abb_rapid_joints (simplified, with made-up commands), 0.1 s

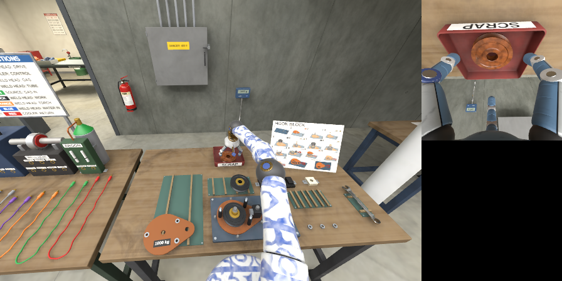R joints 16 75 62 40 -66 63 -41, 799 22 90, 38 2 -92, 43 88 20, 122, tips 0 -69 147, 60 34 147, -60 34 147. Torso joints 576. Base. Camera 27 151 743, 80 0 -60, -1 -100 0
MoveAbsJ [15.6,75.3,62.1,39.5,-65.6,63.1,-41.1], v10, fine, tool0;
g_MoveTo 122.3;
Set_thumb [0.0,-69.5,146.8];
Set_index [60.0,34.5,147.1];
Set_middle [-59.7,34.1,147.0];
Set_torso [576.4];
Set_base [0.0,0.0,0.0];

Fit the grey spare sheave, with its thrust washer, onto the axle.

MoveAbsJ [15.8,74.6,62.2,39.8,-65.4,63.6,-41.1], v30, fine, tool0;
g_MoveTo 121.6;
Set_thumb [0.0,-67.5,146.8];
Set_index [59.9,34.5,147.1];
Set_middle [-60.0,34.3,147.0];
